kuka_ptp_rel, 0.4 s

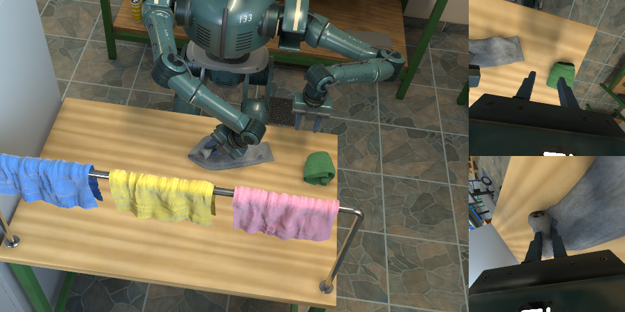R joints 93 -15 -116 63 -72 108 -86, 395 7 840, -22 -60 -77, 26 72 -64, 19. L joints 78 70 -62 125 96 -106 54, 355 291 960, 0 0 -100, 0 100 0, 44. Torso joints 327. Base. Camera 1476 117 2210, -61 -2 -79, -12 99 7

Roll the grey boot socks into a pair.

R: PTP_REL {A1 1.49, A2 2.71, A3 1.84, A4 4.55, A5 -0.46, A6 -3.39, A7 1.67}
R: GRIP(24.2)
